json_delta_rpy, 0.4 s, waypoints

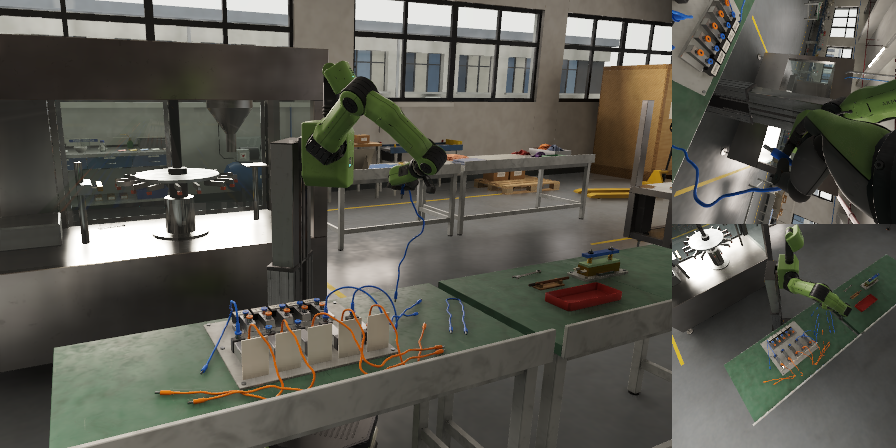R 361 -240 1317, 1 86 -51, -100 -1 -3, 0, tips 20 37 105, 19 56 107, 7 45 63, -11 43 56. Base. Camera 575 -1992 1629, -24 94 -24, 97 25 1

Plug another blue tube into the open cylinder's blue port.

{"arm": {"position": {"x": -12.9, "y": 3.5, "z": -44.3}, "rotation": {"roll": 3.5, "pitch": 1.5, "yaw": 2.3}, "thumb": {"thumb_x": 2.0, "thumb_y": 21.0, "thumb_z": -13.0}, "index": {"index_x": 5.0, "index_y": -22.0, "index_z": -17.0}, "middle": {"middle_x": 0.0, "middle_y": 0.0, "middle_z": -1.0}, "ring": {"ring_x": 0.0, "ring_y": 0.9, "ring_z": -0.8}}}
